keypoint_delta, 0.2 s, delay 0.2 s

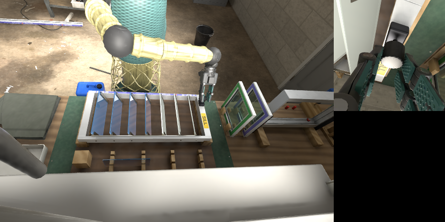R 328 727 612, 4 84 -55, 100 0 8, 30. Base. Camera 1648, 12 82 56, 99 -15 0

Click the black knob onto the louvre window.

R500510500529500501470500496 B500500500
